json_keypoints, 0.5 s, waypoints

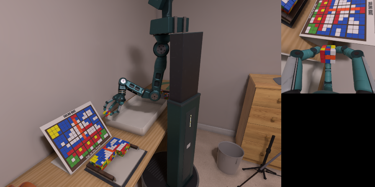R 278 367 949, 19 77 -61, 87 16 46, 44, tips 0 -31 152, 26 15 152, -25 14 152. Base. Camera -584 768 1443, 71 -60 -38, -66 -75 -7
{"arm": {"points": [255.9, 274.5, 1022.1, 250.4, 361.6, 933.8, 306.0, 371.8, 963.4], "thumb": [0.0, -31.4, 151.5], "index": [26.5, 15.3, 151.9], "middle": [-24.8, 14.3, 151.7]}, "base": [0.0, 0.0, 0.000]}

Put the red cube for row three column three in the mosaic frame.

{"arm": {"points": [161.1, 333.9, 1027.8, 111.7, 407.9, 943.7, 159.1, 418.5, 939.3], "thumb": [0.0, -18.6, 146.8], "index": [12.5, 2.3, 145.9], "middle": [-13.8, 6.3, 147.4]}}
